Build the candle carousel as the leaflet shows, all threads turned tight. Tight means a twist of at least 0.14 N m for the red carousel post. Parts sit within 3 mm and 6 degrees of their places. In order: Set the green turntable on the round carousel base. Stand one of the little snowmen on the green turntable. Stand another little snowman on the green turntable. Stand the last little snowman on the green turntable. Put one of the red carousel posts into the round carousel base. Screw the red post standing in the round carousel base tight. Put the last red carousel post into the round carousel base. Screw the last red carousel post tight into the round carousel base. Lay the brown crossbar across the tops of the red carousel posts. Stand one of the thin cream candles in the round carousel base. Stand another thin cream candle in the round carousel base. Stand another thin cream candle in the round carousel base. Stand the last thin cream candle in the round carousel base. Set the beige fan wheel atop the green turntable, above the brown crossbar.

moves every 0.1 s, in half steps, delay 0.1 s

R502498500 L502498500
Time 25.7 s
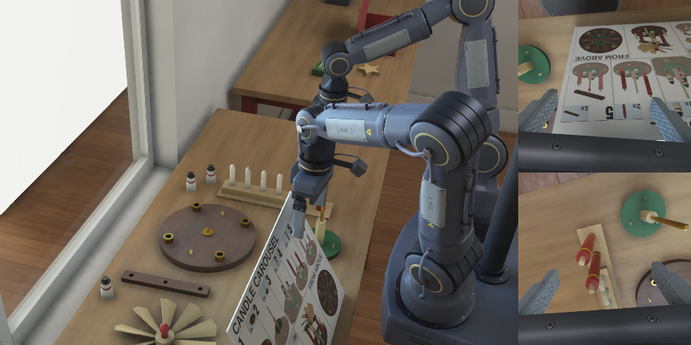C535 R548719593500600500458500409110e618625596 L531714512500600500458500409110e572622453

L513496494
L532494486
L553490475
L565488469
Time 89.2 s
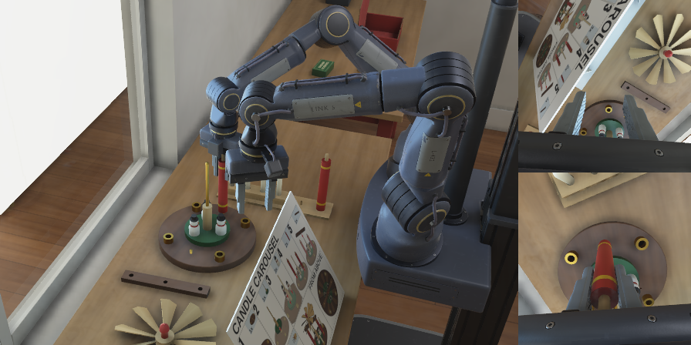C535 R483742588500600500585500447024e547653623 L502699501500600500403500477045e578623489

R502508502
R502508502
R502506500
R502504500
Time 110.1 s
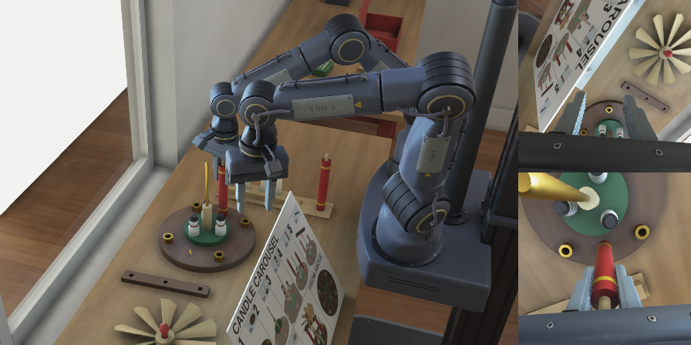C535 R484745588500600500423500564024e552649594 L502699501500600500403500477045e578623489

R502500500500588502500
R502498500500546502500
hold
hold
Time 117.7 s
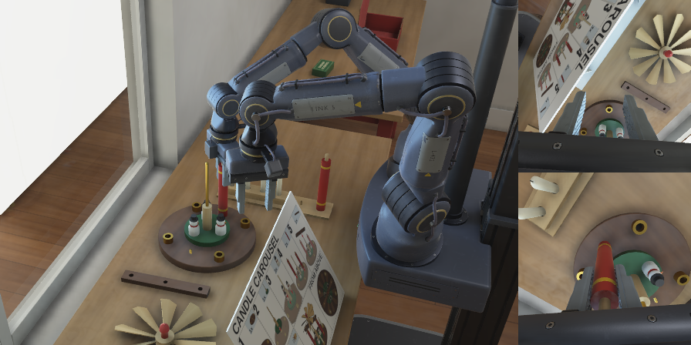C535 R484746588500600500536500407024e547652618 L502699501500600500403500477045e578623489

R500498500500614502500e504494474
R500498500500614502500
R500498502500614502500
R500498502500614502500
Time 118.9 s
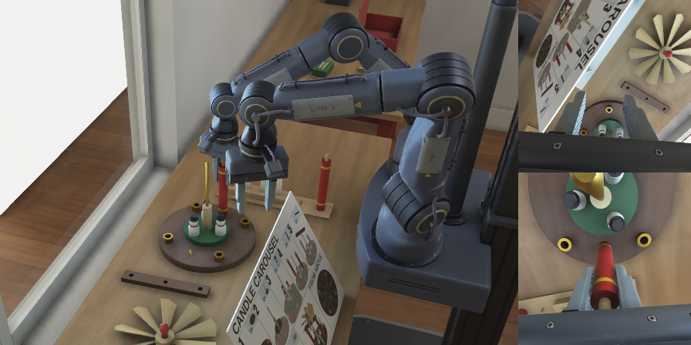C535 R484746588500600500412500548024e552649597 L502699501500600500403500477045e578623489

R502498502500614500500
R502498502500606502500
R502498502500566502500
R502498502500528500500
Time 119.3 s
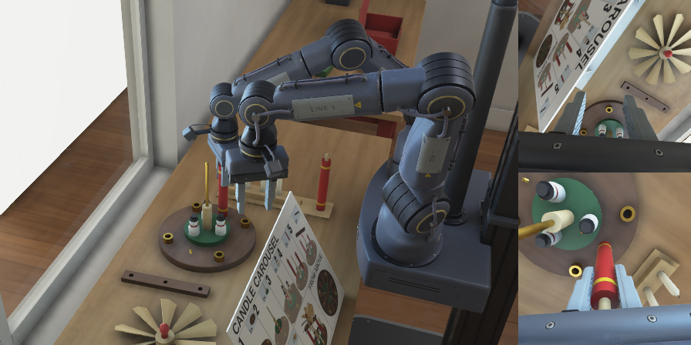C535 R484746588500600500470500595024e553650590 L502699501500600500403500477045e578623489

hold
hold
R502498500500500502512
hold
hold
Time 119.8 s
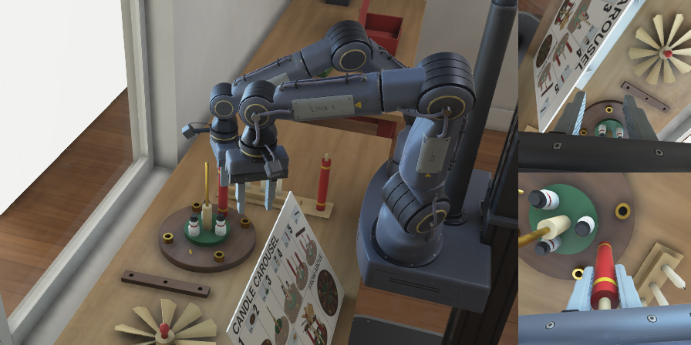C535 R484746588500600500475500597024e553650589 L502699501500600500403500477045e578623490

hold
R504500502500492500500
R504500502500456500500
R502498502500418500500
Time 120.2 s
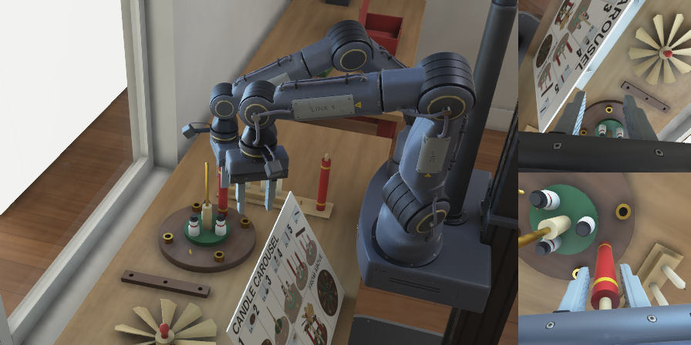C535 R484746588499600500473500596036e553650589 L502699501500600500403500477045e578623489

R502498500500398500500
R502498500500394500500
R502498502500390500500
R502498502500390500500
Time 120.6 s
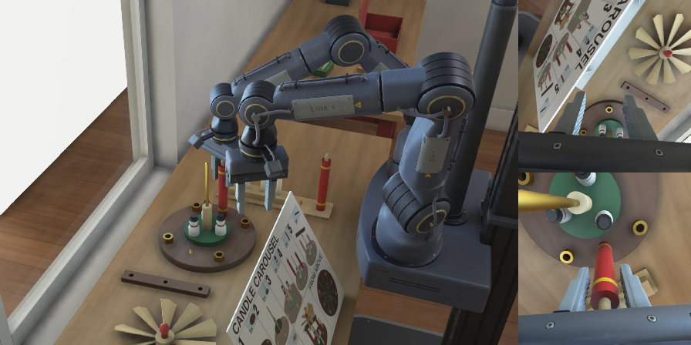C535 R484746588500600500420500560036e552649595 L502699501500600500403500477045e578623489

R502498500500392502500
R502498500500392500500
R504498502500392500500
R502498502500392500500
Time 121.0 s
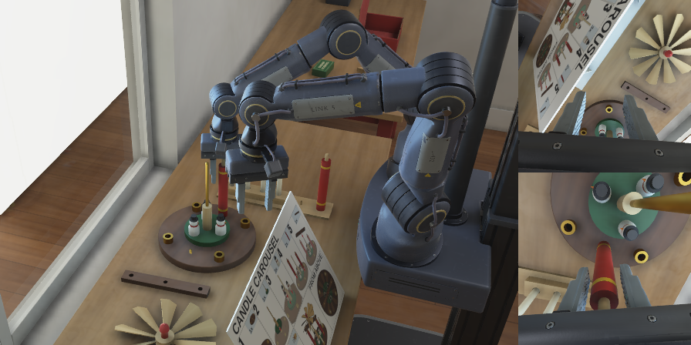C535 R484746588500600500401500486036e551649602 L502699501500600500403500477045e578623489

R502498502500394500500
R502498502500392500500
R504500500500392500500
R504500500500392500500
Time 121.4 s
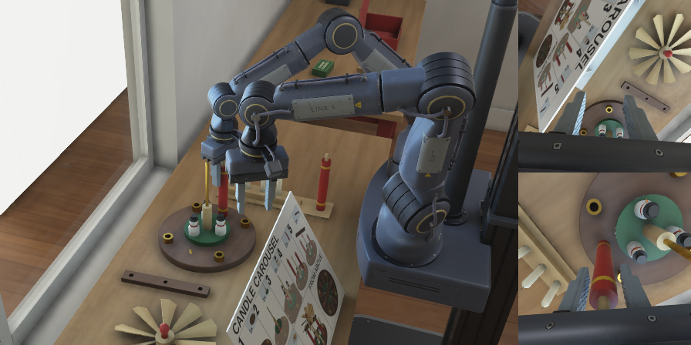C535 R483746588500600500439500420036e549649609 L502699501500600500403500477045e578623489

R502500500500390500500
R502498502500394500500
R502498502500394500500e489514536
R504498502500392500500
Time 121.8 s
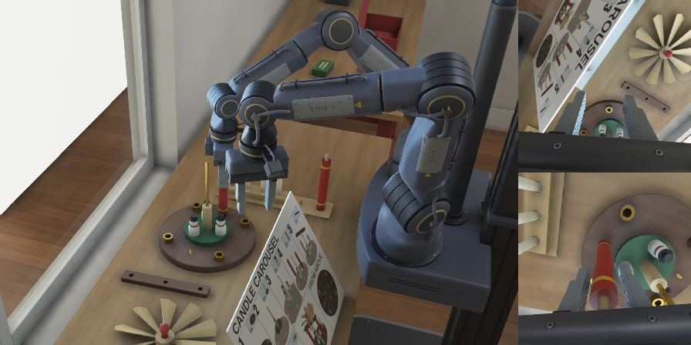C535 R484746588500600500513500401036e548651615 L502699501500600500403500477045e578623489

R502500502500394500500
R502500500500390500500
R502498500500392500500
R502498502500400500500
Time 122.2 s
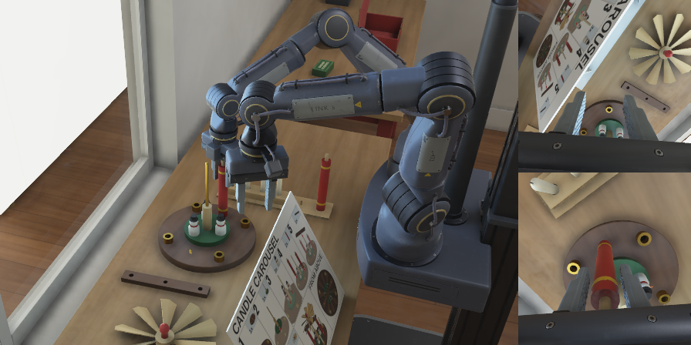C535 R484746588500600500579500438036e546654622 L502699501500600500403500477045e578622489

R502498502500436500500
hold
hold
hold
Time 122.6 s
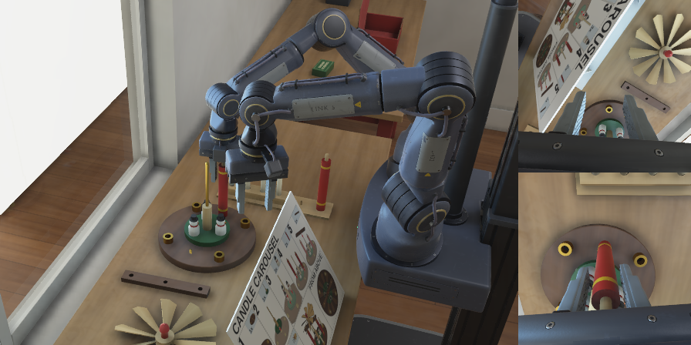C535 R484746588501600500598499482036e545656624 L502699501500600500403500477045e578622489

R502498500500500502464
hold
R504498500500500500500
hold
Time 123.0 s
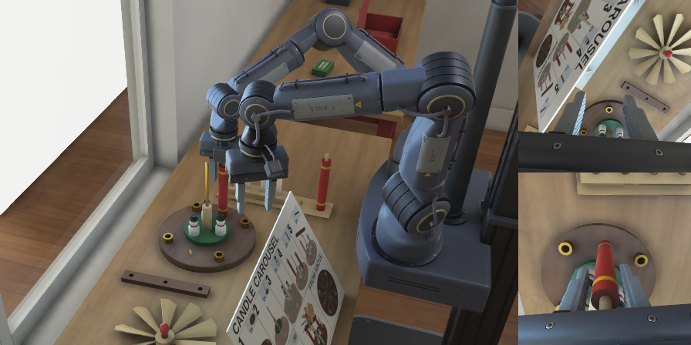C535 R484746588500600500598500482036e545655624 L502699501500600500403500477045e578622489

hold
hold
R502498502500520500500
R502498502500556500500
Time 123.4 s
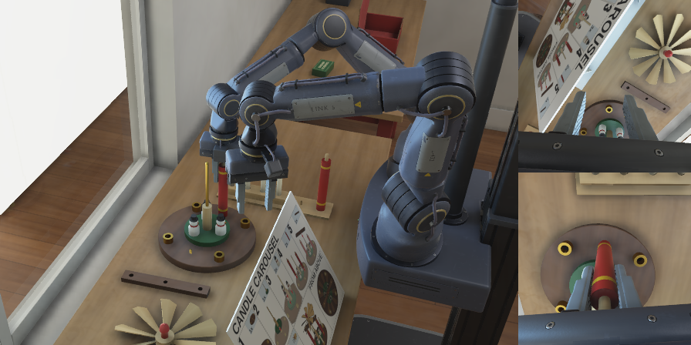C535 R484746588500600500598500481024e545655624 L502699501500600500403500477045e578622489

R502500502500582500500
R502500502502590500500
R502500502502590500500
R502500502502592500500
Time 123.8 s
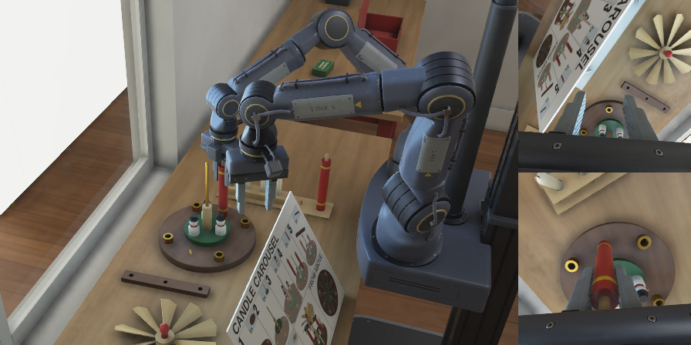C535 R484746588500600500572500431024e546654621 L502699501500600500403500477045e578622489

R502500502502580500500
R502500502502558500500
R502500502502542500500
R502500502502536500500
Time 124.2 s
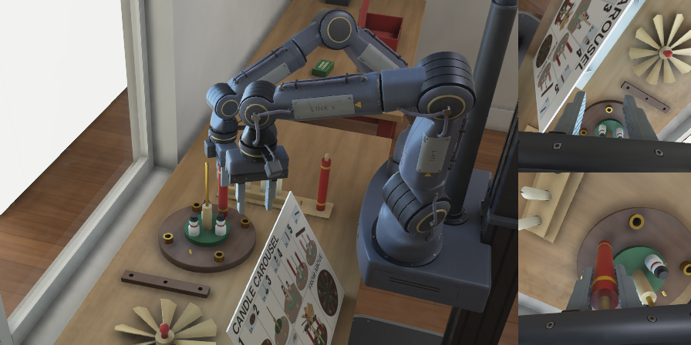C535 R484746588500600500529500404024e547652617 L502699501500600500403500477045e578622489

R504500502502534500500
R504500502502536500500
R502498502502536500500
R502498502502536500500
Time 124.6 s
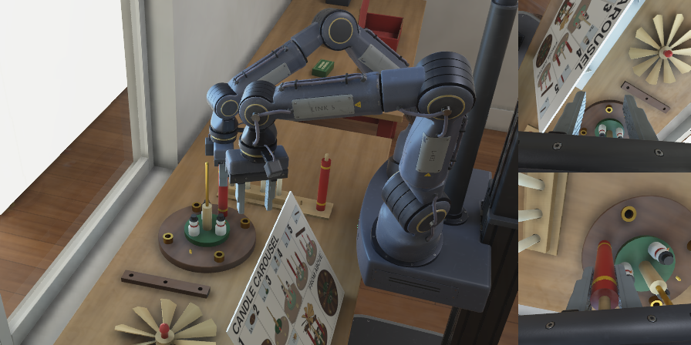C535 R484746588500600500504500400024e548651615 L502699501500600500403500477045e578623489

R502498500502536500500
R504498500502536500500
R504498500502536500500
R502498500502536498500
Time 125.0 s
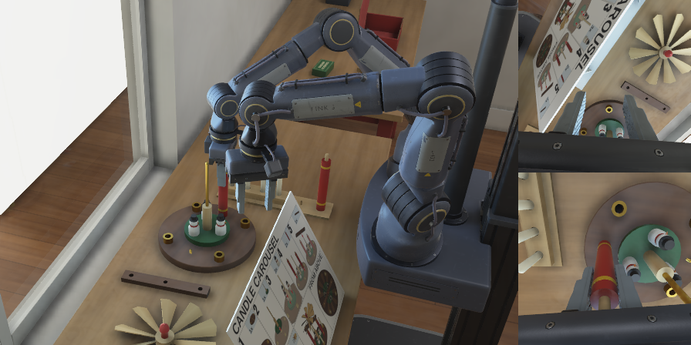C535 R484746588500600500478500402024e548650613 L502699501500600500403500477045e578622489

R502498500502530498500
hold
R502498502
hold
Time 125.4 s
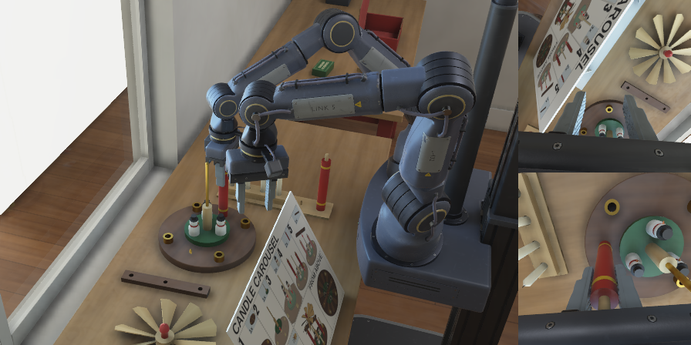C535 R484746588501600500464500407024e548650611 L502699501500600500403500477045e578622489

hold
hold
R502498502502502500512
hold
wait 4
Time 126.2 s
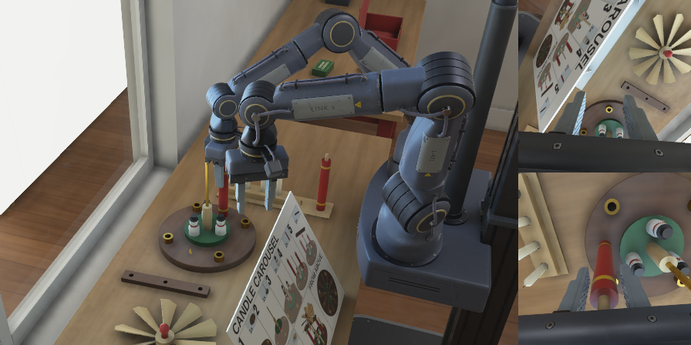C535 R484746588501600500463501407036e548650611 L502699501500600500403500477045e578622489

hold
hold
R502476500 L514496524500492500500
R502454500 L527494550500482500500
R502438502498500502500 L541496579500472500500
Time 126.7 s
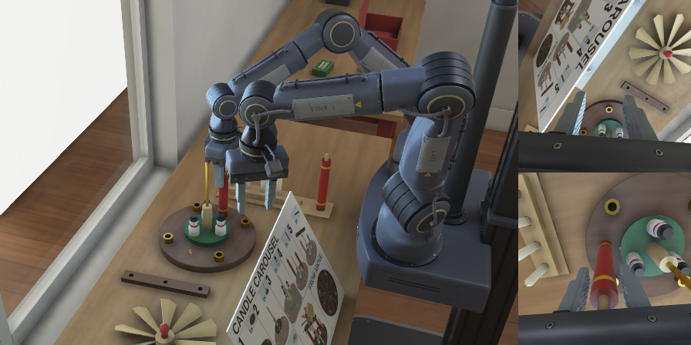C535 R484745588502600501463502407036e549650611 L503699502500600500403500475045e578622490

R504438504 L546500595500466500500
R510432508 L548506601500466500500
R518428518500498500500 L550514601500464500500
R539438545 L552524601500462500500
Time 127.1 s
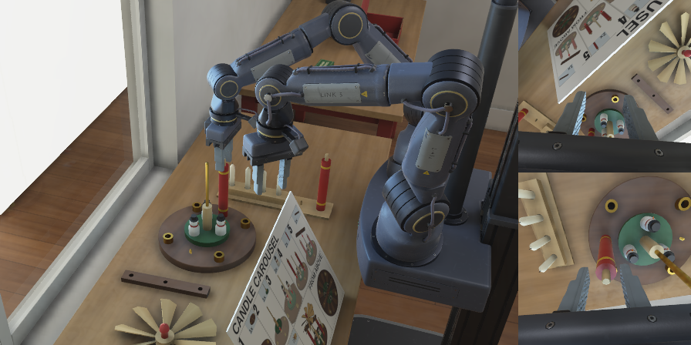C535 R484732589501600500463501407036e553645612 L511700520500600500411499455045e582622490

R557456569500498500500 L550530601500462500500
R569476581500498500500 L548532599502464500500
R571488585500496500500 L546534597502464500500
R575494589 L548536599502462500500
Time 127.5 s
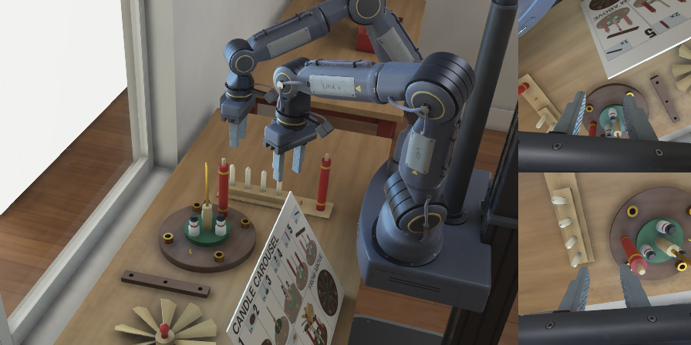C535 R494722600500600500464500407036e564635621 L521705541499600499426499433045e575623489

R573496587500498500500 L546534595500462500500
R573496585 L548534597502462500500
R573494587500498500500 L548536599502462500500e405522552
R573494585 L548534597502464500500e413524567
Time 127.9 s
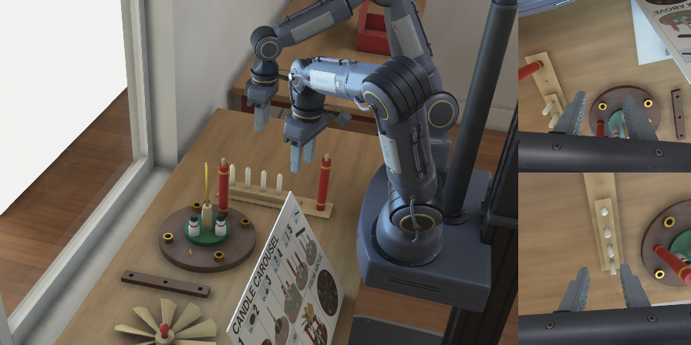C535 R509721619500600500466500406036e578628632 L531713561499600499446499416045e557626493

R575494587500498500500 L548534597500462500500
R575494587500498500500 L548534597500462500500
R573494585 L546532595502462500500
R573494585502498498500 L544530593502464500500
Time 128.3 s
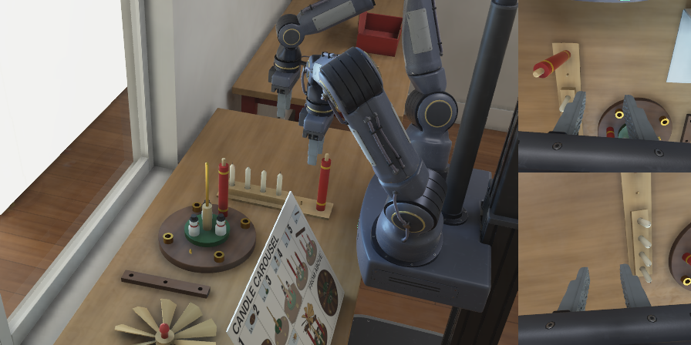C535 R524720637499600499468499405036e594624639 L540721581500600499470499405045e541631510

R573494583502496498500 L543526585502468500500
R573494585 L535522569502474500500
R571494583500498500500 L525514546502480500500
R569494579500498500500 L512506522
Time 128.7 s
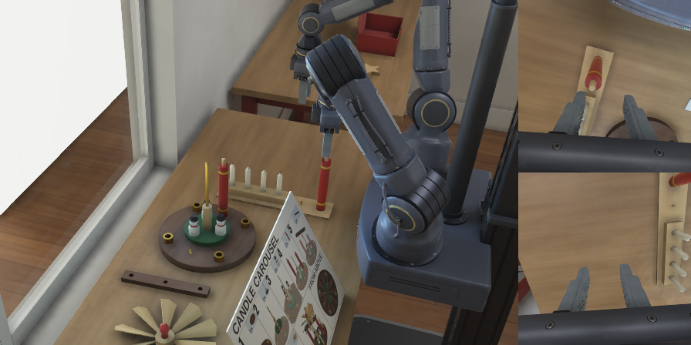C535 R539719655500600500469500405036e607623643 L549727599500600499492499400045e538634530

R565494575500498500500 L506500506
R553496559
R535496541
R518498520
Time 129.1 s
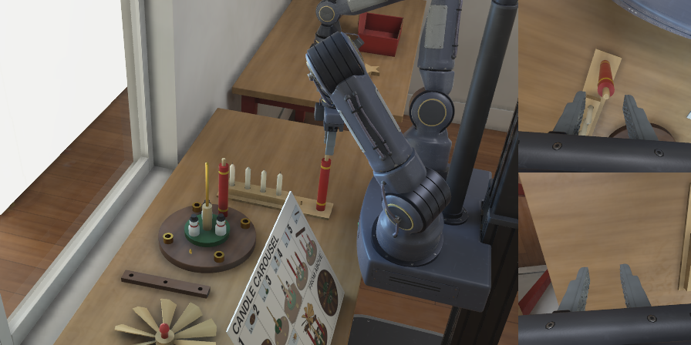C535 R552719671499600499471499404036e616623643 L551727603500600500497500400045e538634533

R506498506
R502498498
hold
hold
hold
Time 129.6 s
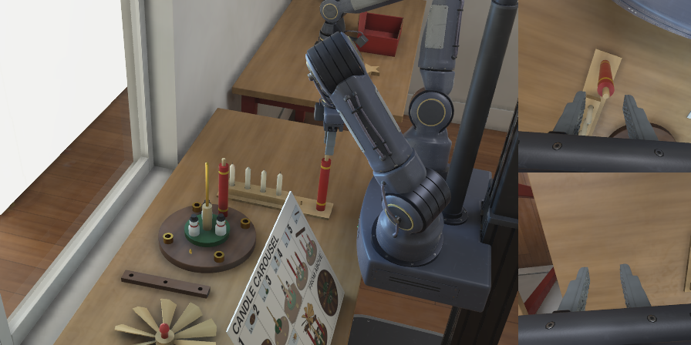C535 R554718674500600500470500404036e617623643 L551727602500600500497500400045e538634533

R500498494
L500500496
R500498494
hold
hold
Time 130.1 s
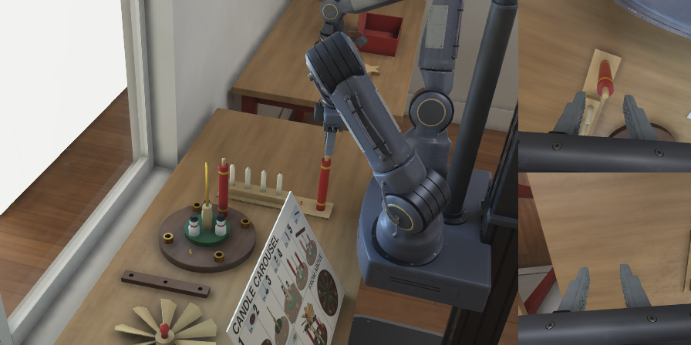C535 R554718673500600500470500404036e617623643 L550728602500600500497500400045e538634533

hold
L500526498e486512510
L500554496e480520522
L500574496e477526532
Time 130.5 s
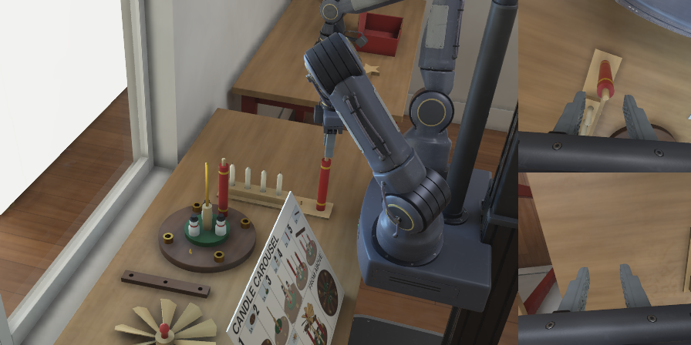C535 R554718673500600500470500404036e617623643 L550731602500600500497500400045e537635534

L500574498500498500500
L500568496
L500554496
L502530498
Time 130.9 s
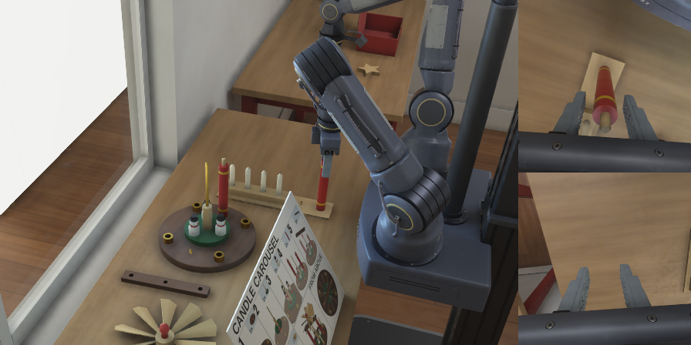C535 R554718673500600500470500404036e617623643 L550746602500600499498499400045e533640541

L502510498
hold
hold
L502498498502500500460
